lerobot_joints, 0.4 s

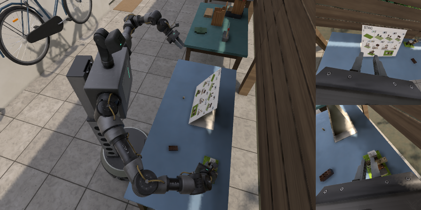R joints 66 58 -79 71 -40 30 -131, 633 -388 131, 40 68 -61, 86 -51 0, 14. L joints 112 92 -88 125 -55 5 -78, 492 434 390, 72 -38 -57, -47 -88 0, 30. Torso joints 735. Base. Camera 343 -764 1170, -2 62 -79, 100 3 0
{"right_j1.pos": 66.4, "right_j2.pos": 58.1, "right_j3.pos": -79.0, "right_j4.pos": 70.8, "right_j5.pos": -40.4, "right_j6.pos": 29.9, "right_j7.pos": -131.4, "right_grip.pos": 13, "left_j1.pos": 111.9, "left_j2.pos": 91.5, "left_j3.pos": -88.5, "left_j4.pos": 124.9, "left_j5.pos": -54.7, "left_j6.pos": 4.6, "left_j7.pos": -78.0, "left_grip.pos": 27, "t1.pos": 734.9, "forward.pos": 0.0, "left.pos": 0.0, "turn_left.pos": 0.0}

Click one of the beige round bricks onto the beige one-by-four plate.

{"right_j1.pos": 66.5, "right_j2.pos": 57.9, "right_j3.pos": -79.2, "right_j4.pos": 70.4, "right_j5.pos": -40.6, "right_j6.pos": 29.9, "right_j7.pos": -131.5, "right_grip.pos": 27, "left_j1.pos": 111.9, "left_j2.pos": 91.4, "left_j3.pos": -88.5, "left_j4.pos": 124.8, "left_j5.pos": -54.8, "left_j6.pos": 4.6, "left_j7.pos": -77.9, "left_grip.pos": 27, "t1.pos": 734.7, "forward.pos": 0.0, "left.pos": -0.1, "turn_left.pos": 0.0}
